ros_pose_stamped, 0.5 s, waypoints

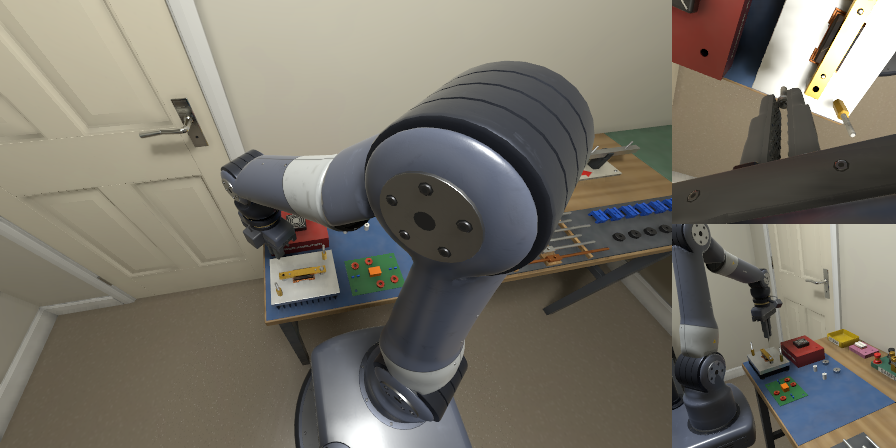R 341 223 116, 1 0 -100, -75 -66 0, 9. Base. Camera 14 141 624, 60 -10 -80, -17 -99 0
pose: {position: {x: 0.3408, y: 0.2225, z: 0.1164}, orientation: {x: 0.912, y: -0.410, z: 0.003, w: 0.000}}
gripper: {position: 0.0089}
base: {forward: 0.0000, left: 0.0000, turn_left: 0.000}

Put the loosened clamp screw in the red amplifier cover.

pose: {position: {x: 0.3877, y: 0.2297, z: 0.1114}, orientation: {x: 0.576, y: -0.817, z: 0.003, w: 0.000}}
gripper: {position: 0.0000}
base: {forward: -0.0002, left: 0.0001, turn_left: 0.000}
